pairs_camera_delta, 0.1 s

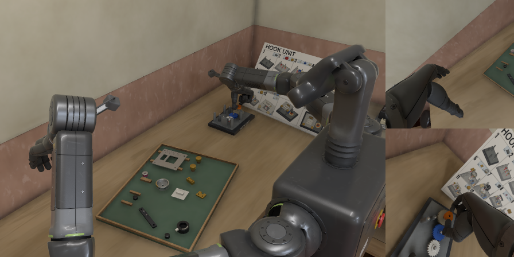R 201 -90 1574, 2 85 52, 62 -42 66, 12, tips 17 28 107, 18 65 108, 6 45 63, -10 43 56, -22 41 51. L -278 98 803, 1 84 55, 78 34 -53, 96, tips 15 12 123, 21 -106 124, 4 -106 125, -13 -107 122, -28 -104 102. Base. Camera 845, -1 -84 -55

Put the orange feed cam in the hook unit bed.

R: position x=+0 y=+4 z=+3 rotation rx=-0.1 ry=-0.3 rz=+0.1 grip=-12 thumb thumb_x=+0 thumb_y=+3 thumb_z=-2 index index_x=+1 index_y=-4 index_z=-2 middle middle_x=+0 middle_y=+0 middle_z=+0 ring ring_x=+0 ring_y=+0 ring_z=+0 little little_x=+1 little_y=-1 little_z=+1 | L: position x=+0 y=+0 z=+0 | base forward=+0 left=+0 turn_left=+0.0
